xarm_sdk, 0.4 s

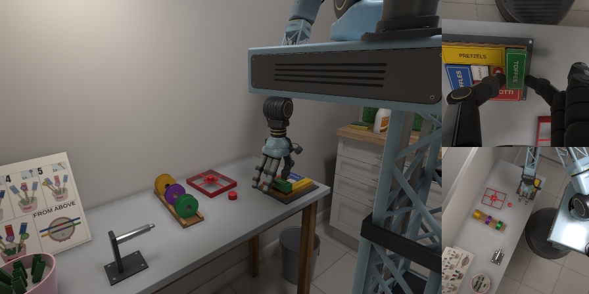R 400 -146 72, -4 0 -100, 6 100 0, 30, tips 0 -28 175, 30 103 174, 0 25 177, -30 98 175. Camera -184 576 546, 75 -57 -34, -62 -78 -5
arm.set_servo_cartesian([400.0, -146.3, 71.8, -179.8, -2.5, 176.8])
arm.set_gripper_position(167)
arm.move_thumb(0.0, -28.1, 175.5)
arm.move_index(30.3, 102.8, 173.5)
arm.move_middle(0.0, 25.1, 177.2)
arm.move_ring(-30.3, 98.2, 175.3)

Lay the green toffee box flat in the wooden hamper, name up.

arm.set_servo_cartesian([400.1, -147.6, 65.6, -179.8, -2.5, 176.8])
arm.set_gripper_position(86)
arm.move_thumb(0.0, -22.3, 173.1)
arm.move_index(30.3, 107.5, 169.9)
arm.move_middle(0.0, 14.5, 173.8)
arm.move_ring(-30.3, 97.9, 175.4)
